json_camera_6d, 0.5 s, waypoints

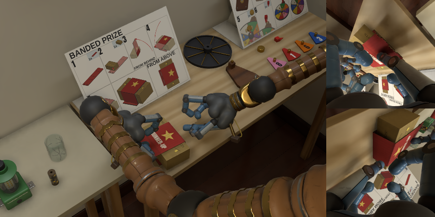R 81 60 1418, -80 42 43, -58 -74 -34, 15, tips 0 0 179, 34 0 132, 0 35 132, -35 0 132. L -56 113 1350, 44 38 81, -72 69 7, 15, tips 0 0 178, 34 0 132, 0 -35 132, -34 0 132. Camera 1157, -2 -67 -74
{"right": {"position": [0.081, 0.060, 1.418], "rotation": [-0.175, 0.521, -0.836, -0.579, -0.741, -0.341], "gripper": 0.015, "thumb": [0.000, 0.000, 0.179], "index": [0.034, 0.000, 0.132], "middle": [0.000, 0.035, 0.132], "ring": [-0.035, 0.000, 0.132]}, "left": {"position": [-0.056, 0.113, 1.350], "rotation": [0.533, 0.619, -0.577, -0.722, 0.688, 0.070], "gripper": 0.015, "thumb": [0.000, 0.000, 0.178], "index": [0.034, 0.000, 0.132], "middle": [0.000, -0.035, 0.132], "ring": [-0.034, 0.000, 0.132]}}

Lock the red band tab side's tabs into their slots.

{"right": {"position": [0.081, 0.061, 1.416], "rotation": [-0.177, 0.519, -0.836, -0.581, -0.741, -0.337], "gripper": 0.015, "thumb": [0.000, -0.001, 0.179], "index": [0.034, 0.000, 0.132], "middle": [0.000, 0.034, 0.132], "ring": [-0.035, -0.001, 0.132]}, "left": {"position": [-0.056, 0.113, 1.350], "rotation": [0.534, 0.620, -0.575, -0.723, 0.687, 0.070], "gripper": 0.016, "thumb": [0.000, 0.001, 0.179], "index": [0.034, 0.000, 0.132], "middle": [0.000, -0.035, 0.133], "ring": [-0.034, 0.000, 0.132]}}
